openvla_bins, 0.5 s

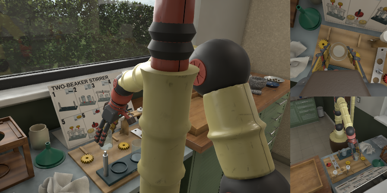R -168 170 903, -36 76 54, 53 -31 79, 54. Base. Camera 601, 4 -93 -38

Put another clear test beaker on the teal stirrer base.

174 148 67 132 29 96 86 128 128 128
